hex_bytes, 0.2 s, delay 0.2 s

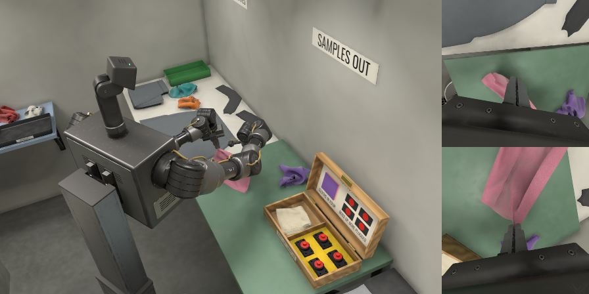R 33 1242 1464, 8 98 18, -6 -17 98, 2. L -136 1243 1610, 15 98 11, 99 -16 7, 2. Base. Camera 1376, -6 61 79, 100 9 0

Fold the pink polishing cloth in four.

78F7EE6E270B76D7F0FE67A68846E97008B57E2FFF800800800
